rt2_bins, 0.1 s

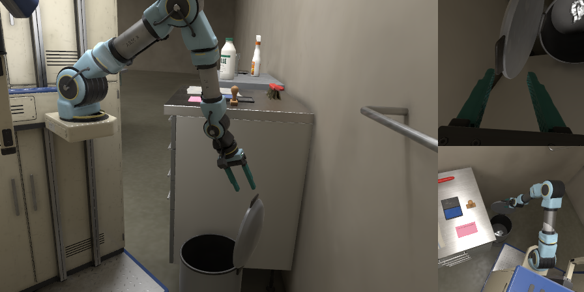R 538 -499 646, 40 -22 -89, -31 88 -36, 50. Camera -257 -1142 1110, 68 67 -30, 71 -70 6

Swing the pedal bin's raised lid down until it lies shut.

0 129 126 128 128 127 128 96
